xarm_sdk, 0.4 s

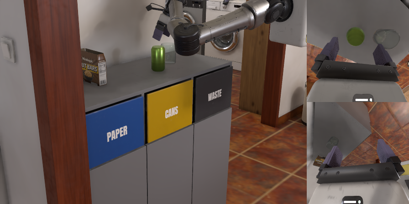R 515 65 1200, -2 11 -99, -53 -84 -8, 94. L 440 473 1071, 33 19 -93, 49 -87 0, 94. Base. Camera -1095 1583 1444, 77 -53 -35, -57 -82 -1
right.set_servo_cartesian([515.2, 64.8, 1199.8, -175.6, 4.4, -32.0])
right.set_gripper_position(850)
left.set_servo_cartesian([440.2, 472.7, 1070.8, -179.8, -22.3, 29.2])
left.set_gripper_position(850)
base.move(0.0, 0.0, 0.0)

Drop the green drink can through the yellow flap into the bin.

right.set_servo_cartesian([515.1, 65.0, 1199.9, -175.6, 4.5, -32.0])
left.set_servo_cartesian([444.6, 479.4, 1061.5, -179.7, -22.3, 18.9])
base.move(0.0, 0.1, 0.0)
